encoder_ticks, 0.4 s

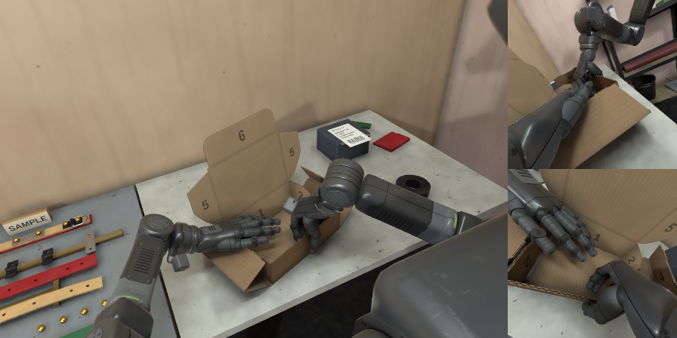R joints 35 13 -43 97 18 -89 44, 473 -36 17, -18 9 -98, 98 6 -17, 22, tips 15 24 124, 23 61 123, 6 61 122, -10 41 59, -22 41 54. L joints 51 28 -56 55 119 -72 -77, 494 100 12, -21 -41 -89, -13 91 -39, 28, tips 55 -104 74, 27 -140 101, 4 -153 102, -18 -145 97, -40 -124 83. Torso joints 310. Base. Camera -41 252 658, 77 -27 -58, -40 -91 -10
2442,2193,1556,3156,2255,1040,2552,22,15,24,124,23,61,123,6,61,122,-10,41,59,-22,41,54,2634,2366,1406,2677,3397,1224,1174,28,55,-104,74,27,-140,101,4,-153,102,-18,-145,97,-40,-124,83,310,0,0,2048

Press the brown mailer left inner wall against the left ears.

2439,2192,1554,3147,2257,1043,2551,28,16,24,124,24,67,125,6,65,125,-10,41,63,-21,40,56,2561,2444,1419,2847,3358,1383,1259,28,55,-104,74,27,-144,96,5,-154,102,-18,-145,97,-40,-121,88,310,0,0,2048
